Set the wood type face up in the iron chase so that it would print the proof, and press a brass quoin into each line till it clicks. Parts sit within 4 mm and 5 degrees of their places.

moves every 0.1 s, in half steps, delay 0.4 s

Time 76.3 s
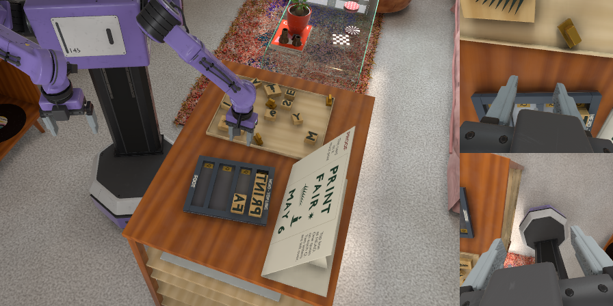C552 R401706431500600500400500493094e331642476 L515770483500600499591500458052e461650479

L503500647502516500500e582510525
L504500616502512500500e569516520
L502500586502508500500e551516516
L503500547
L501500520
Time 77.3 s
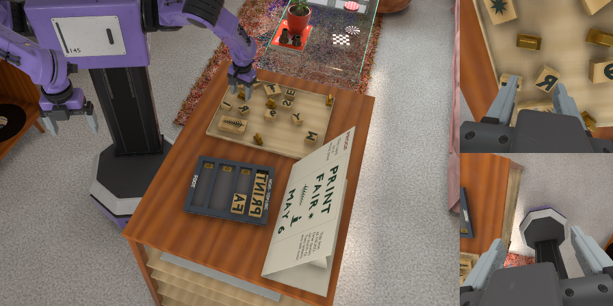C552 R401706431500600500400500493094e331642476 L516770530500600500582500442052e486649487

R500488500e500488500 Le515498501
R500478500e500476500 Le523494501
R500468500e500466500 L500500500e529490501
R500464500e500462500 Le531488501
R500458500e500458500 Le533488502
R500454500e500454500 Le533488502
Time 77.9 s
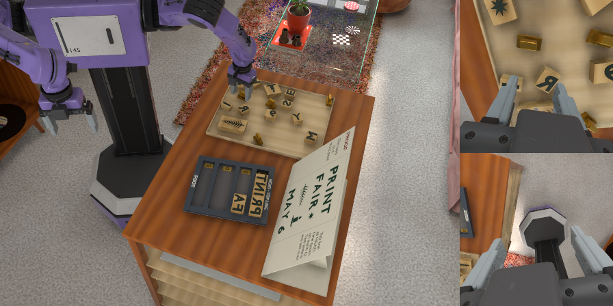C552 R401704431500600500400500493094e331640476 L516770530500600500582500443052e488649487

R500454500e500454500 Le531490501
R500456500e500456500 Le529492501
R500462500e500460500 L500498500e523492501
R498468500e500468500 Le519494502
R498476500e500476500
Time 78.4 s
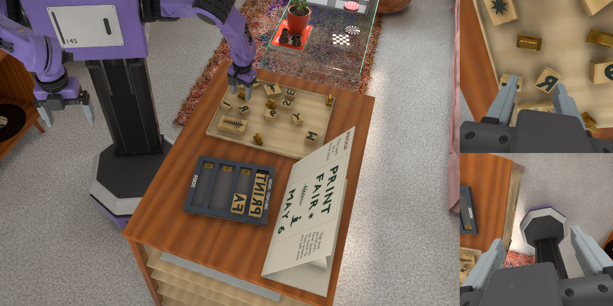C552 R401696431500600500400500493094e331633476 L516771530500600500582500443052e494647488

L500498500
hold
hold
L476506502500502500500
R500498500 L451512502
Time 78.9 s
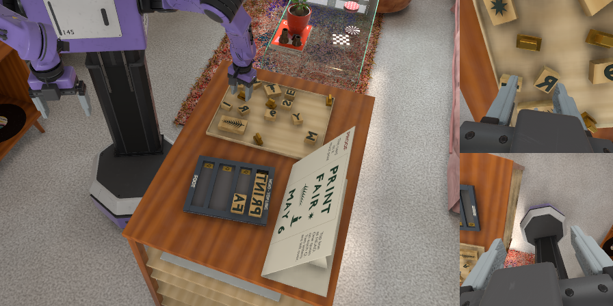C552 R401688431500600500400500493094e331624476 L516771530500600500582500443052e499645488

L431518502
L431520502
L451532502
L476542502
L494546501
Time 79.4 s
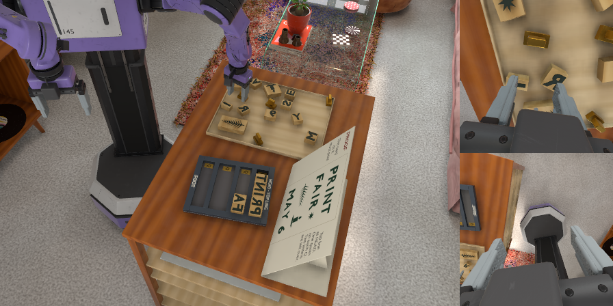C552 R401688431500600500400500493094e331624476 L510772531500600500581500442052e498647486

L500542500
L500530500
L500518500
L500508500
L500504500500502500460
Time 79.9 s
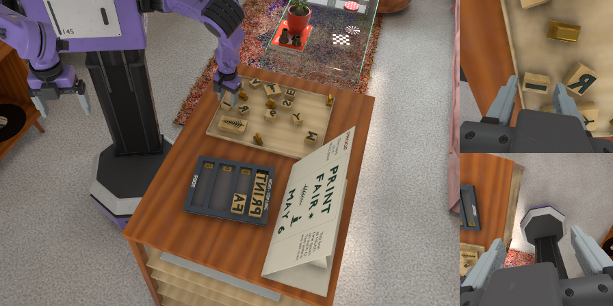C552 R401688431500600500400500493094e331624476 L503781531500600500581500442052e500656484

L500500500500502500460
L500500500500500500461
hold
L500494500
L500470500
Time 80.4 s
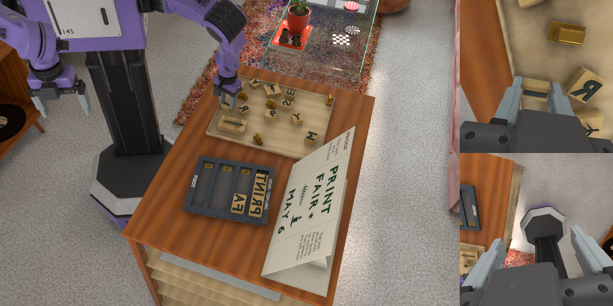C552 R401688431500600500400500493094e331624476 L503783531500600500581500441039e501658484

L500446498
L501436487
L503444470500496500500
L507460443500492500500
L510474413500490500500
L512486382500486500500e471434517
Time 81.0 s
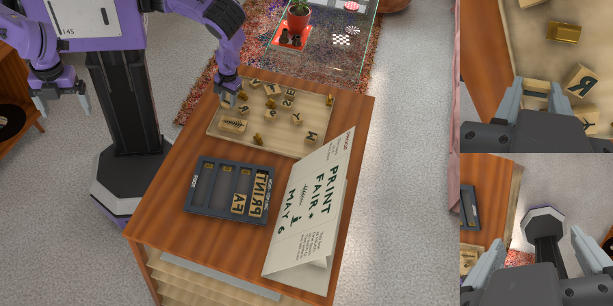C552 R401688431500600500400500493094e331624476 L504779531500600500581500442039e499654485

L514494361500484502500e496440536
L516498352500482502500e542450570
L519500351498482499500e601472620
L523498348497482497500e615506624
L522496346498482499500e590536583
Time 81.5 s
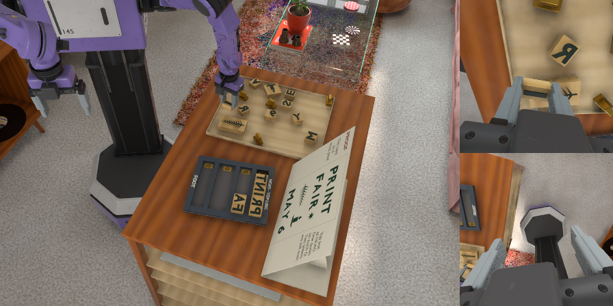C552 R401688431500600500400500493094e331624476 L505770514500600500585500448039e492636488

L520496345500480498500
L518496343499480496500
L517498341498480492500
L517498341496482493500e481550437
L518502352496482491500e471550431
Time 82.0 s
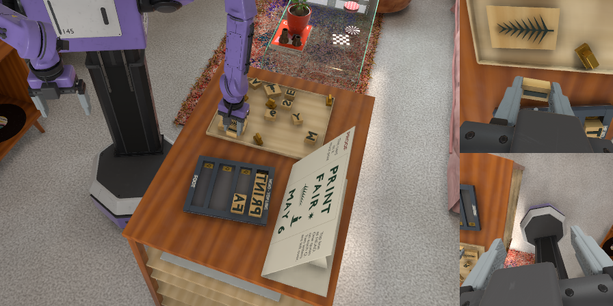C552 R402688431500600500400500493094e331624476 L509770480500600500592500460039e511637507

L516506364496484491500e465550432
L513512392496486491500e467550440
L509518418496490491500e469544450
L503516452e478528468
L501510479
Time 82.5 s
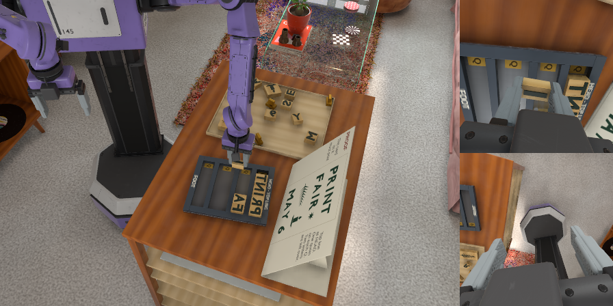C552 R401688431500600500400500493094e331624476 L513770449505600499596495473039e509646497

hold
hold
hold
hold
hold
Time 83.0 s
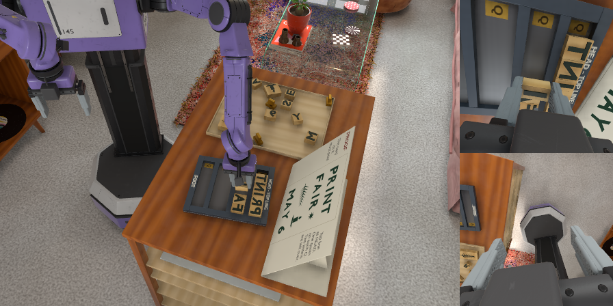C552 R401688431500600500400500493094e331624476 L514773432510599498597490480039e503655487

L498500500
L498502500
hold
hold
hold
